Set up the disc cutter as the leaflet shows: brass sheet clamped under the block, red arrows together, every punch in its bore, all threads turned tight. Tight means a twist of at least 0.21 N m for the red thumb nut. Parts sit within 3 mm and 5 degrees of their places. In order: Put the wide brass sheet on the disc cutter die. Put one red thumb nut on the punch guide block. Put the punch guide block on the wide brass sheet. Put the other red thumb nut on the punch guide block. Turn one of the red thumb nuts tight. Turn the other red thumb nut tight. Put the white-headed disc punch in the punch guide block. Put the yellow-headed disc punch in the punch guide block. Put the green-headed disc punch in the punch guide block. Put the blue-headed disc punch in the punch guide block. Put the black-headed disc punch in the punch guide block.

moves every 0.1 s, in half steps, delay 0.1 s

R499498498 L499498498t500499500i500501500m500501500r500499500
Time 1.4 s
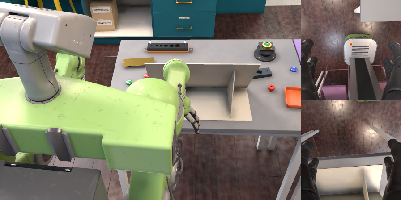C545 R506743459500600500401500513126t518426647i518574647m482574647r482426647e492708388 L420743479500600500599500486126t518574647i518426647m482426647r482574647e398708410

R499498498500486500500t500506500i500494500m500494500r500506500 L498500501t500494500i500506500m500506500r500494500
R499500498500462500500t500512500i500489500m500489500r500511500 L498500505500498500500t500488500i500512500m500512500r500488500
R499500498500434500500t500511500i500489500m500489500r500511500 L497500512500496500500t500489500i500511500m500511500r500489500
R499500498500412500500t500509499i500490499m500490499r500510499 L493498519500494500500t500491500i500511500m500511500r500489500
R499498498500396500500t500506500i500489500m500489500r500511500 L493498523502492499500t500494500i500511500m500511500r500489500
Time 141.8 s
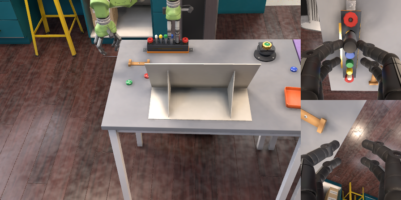C545 R431750585500600500412500453039t518473647i518527647m482527647r482473646e464712651 L508747610500600500494500400020t518516647i518480647m482473647r482527647e565709657

hold
hold
hold
L503498503
L505500502
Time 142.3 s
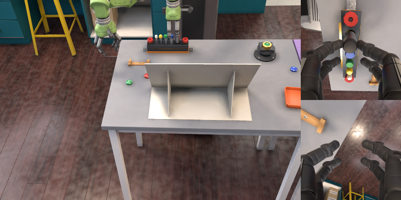C545 R431750585500600500412500453039t518473647i518527647m482527647r482473646e464712651 L508748610500600500494500400020t518516647i518480647m482473647r482527647e565708657

L504502500
L503504501
L501504502
L502506504
hold
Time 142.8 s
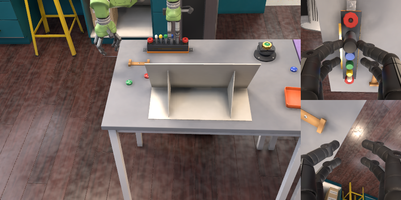C545 R431750585500600500412500453039t518473647i518527647m482527647r482473646e464712651 L508749610500600500493500400020t518516647i518480647m482473647r482527647e565709657

L503500501
hold
hold
L503506501
L503516501
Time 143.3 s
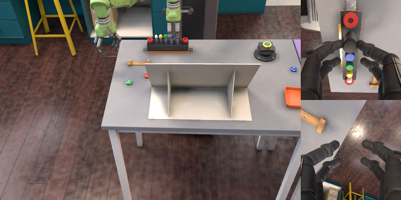C545 R431750585500600500412500453039t518473647i518527647m482527647r482473646e464712651 L508750610500600500493500400020t518516647i518480647m482473647r482527647e565710657

L503518501
L501512502
L501506502
hold
hold
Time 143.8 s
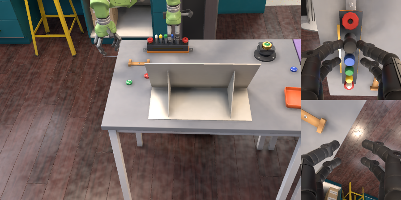C545 R431750585500600500412500453039t518473647i518527647m482527647r482473646e464712651 L508753610500600500493500400020t518516647i518480647m482473647r482527647e565712657

hold
Lt500499500i500501500
Lt500499500i500501500
L503496503t500501500i500499500m500499500r500501500
L503494503t500501500i500499500m500498500r500502500
L503480501t500502499i500498499m500497500r500503500
L503468501t500503499i500497499m500496500r500504500
L505462498t500512500i500491500m500492500r500509500
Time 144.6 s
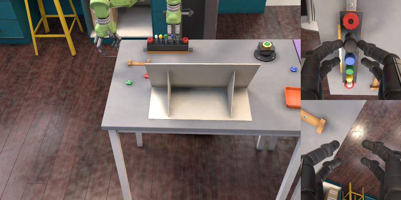C545 R431750585500600500412500453039t518473647i518527647m482527647r482473646e464712651 L508751610500600500494500400025t518519647i518478647m482471647r482529647e565711657

L514466492t500516500i500486500m500487500r500513500
L536472473t500515500i500487500m500488500r500512500
L558480454m500494500r500506500
L576490439m500499500r500501500
L582496434m500503500r500498500
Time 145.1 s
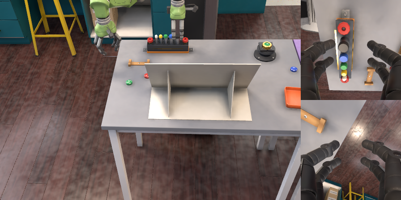C545 R431750585500600500412500453039t518473647i518527647m482527647r482473646e464712651 L516744603500600500493500400058t518538647i518463647m482458647r482542647e568705655

L586498432m500504500r500496500
L585498431r500496500
L583498431
L580500435
L566500448
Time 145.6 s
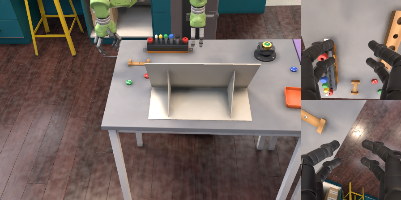C545 R431750585500600500412500453039t518473647i518527647m482527647r482473646e464712651 L538743585500600501493501400060t518538647i518462647m482462647r482538647e571703650

L547500463
L523498483
L509498496
hold
hold
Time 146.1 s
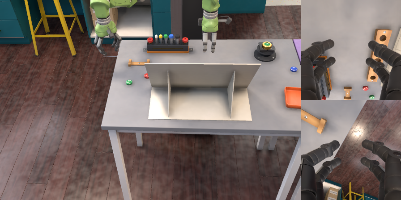C545 R431750585500600500412500453039t518473647i518527647m482527647r482473646e464712651 L546743578500600500493500400060t518538647i518462647m482462647r482538647e572702647

hold
hold
L500500500
hold
L499498503
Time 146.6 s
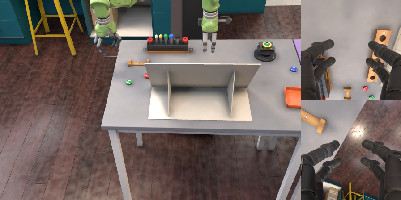C545 R431750585500600500412500453039t518473647i518527647m482527647r482473646e464712651 L546744578500600500493500400060t518538647i518462647m482462647r482538647e572703647

hold
hold
hold
hold
hold
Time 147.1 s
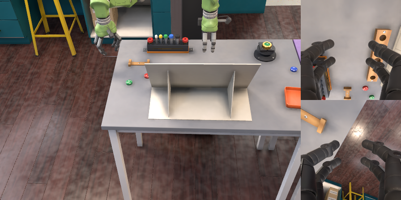C545 R431750585500600500412500453039t518473647i518527647m482527647r482473646e464712651 L545743578500600500493500400060t518538647i518462647m482462647r482538647e572702647

hold
hold
hold
hold
hold
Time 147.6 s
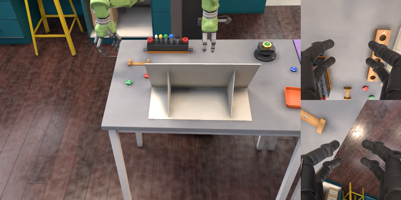C545 R431750585500600500412500453039t518473647i518527647m482527647r482473646e464712651 L545743578500600500493500400060t518538647i518462647m482462647r482538647e572702647

done
